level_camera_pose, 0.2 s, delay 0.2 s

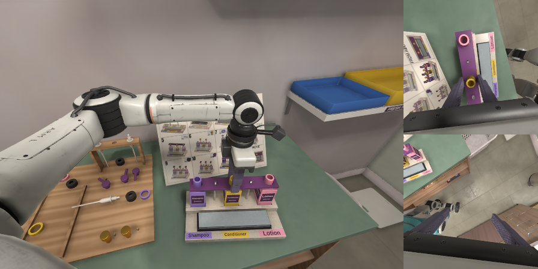R 470 188 -62, 0 100 0, 90 0 -44, 128. L 97 441 330, 1 100 1, 4 0 -100, 41. Base. Head 26 38. Camera 575, 0 62 79, 100 0 0
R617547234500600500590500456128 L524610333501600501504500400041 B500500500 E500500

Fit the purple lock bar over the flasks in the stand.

L524611333501600501504501400056
